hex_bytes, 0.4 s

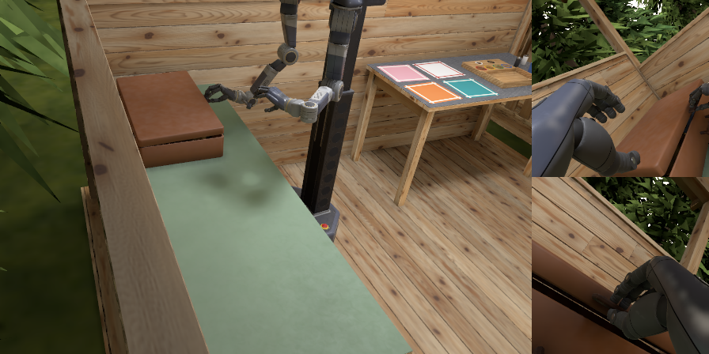R -202 1022 2097, -86 35 -36, -32 -94 -14, 5, tips 16 37 124, 21 56 125, 4 57 126, -13 56 121, -27 53 109. L 62 843 1737, -61 64 47, 51 77 -39, 55, tips 15 -12 124, 21 -82 125, 4 -82 125, -12 -82 121, -27 -81 111. Base. Camera 1165, 5 58 82, 100 -9 0

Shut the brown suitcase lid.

8117748187B97F47FCFFF7EE80080280080080080080080080C7F07F68008008007FD8037FF8008008006BB800800800800800800800800800800800800800800800800800800
